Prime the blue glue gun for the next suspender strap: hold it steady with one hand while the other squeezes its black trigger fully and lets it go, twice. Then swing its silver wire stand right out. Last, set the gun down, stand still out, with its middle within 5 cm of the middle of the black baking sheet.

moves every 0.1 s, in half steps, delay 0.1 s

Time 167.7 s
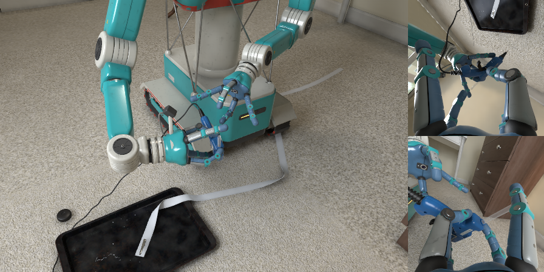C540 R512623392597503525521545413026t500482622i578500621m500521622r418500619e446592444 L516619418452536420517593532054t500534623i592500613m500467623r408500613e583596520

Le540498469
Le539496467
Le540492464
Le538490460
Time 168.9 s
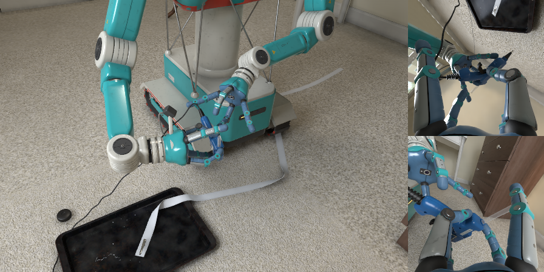C540 R512623392597503525521545413026t500482622i578500621m500521622r418500619e446592444 L512621411452535420516594531054t500534623i592500613m500467623r408500613e590591501

L484508472
L486506480
L491504487
L496500493t500491500i505500496m500509500r495500496
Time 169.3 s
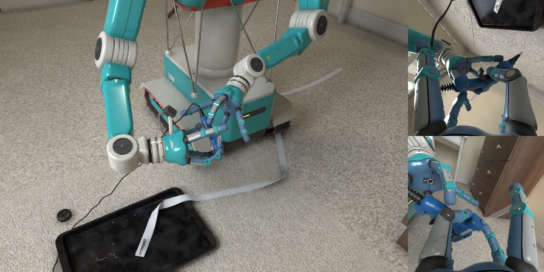C540 R512623392597503525521545413026t500482622i578500621m500521622r418500619e446592444 L509623406452534419517594530054t500534623i592500613m500467623r408500613e585590499

L498494496t500488500m500512500
L499492498t500487500m500513500
L497492499m500508499
L497492499t500492496i500500499m500511495r500500499
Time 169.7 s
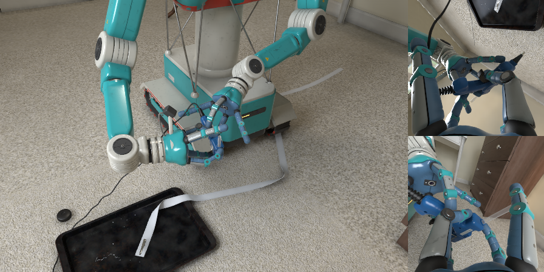C540 R512623392597503525521545413026t500482622i578500621m500521622r418500619e446592444 L509623405452535419517594530036t500525624i595500609m500475624r405500609e584589498

L497492499t500484491i497500502m500523487r503500502
L499492498t500476485i495500504m500532478r505500504
L500492500t500475486i494500504m500532479r506500504
Lt500479488i496500503m500528482r504500503
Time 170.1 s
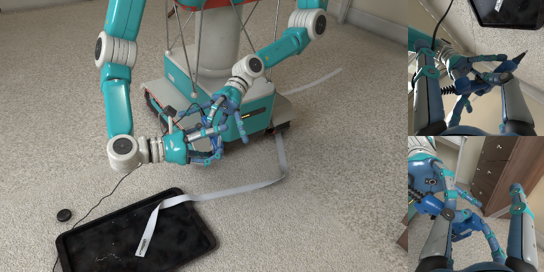C540 R512623393597503525521545413026t500481622i578500621m500520622r418500619e446592444 L508622404452535419517594530022t500519621i590500614m500483620r410500614e585589497

Lt500480489i497500502m500527483r503500502
L499494503
hold
Lt500483490i502500498m500524485r496500497
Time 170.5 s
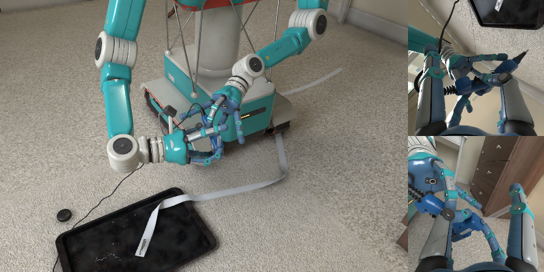C540 R512623393597503525521545413026t500481622i578500621m500520622r418500619e446592444 L508622404452535419517594530022t500518621i583500619m500483621r417500619e585589497

L499498503t500495497i506500496m500509495r496500497
Lt500509501i512500491m500491501r491500493
Lt500515502i511500492m500484503r486500489
Lt500514501i507500495m500483502
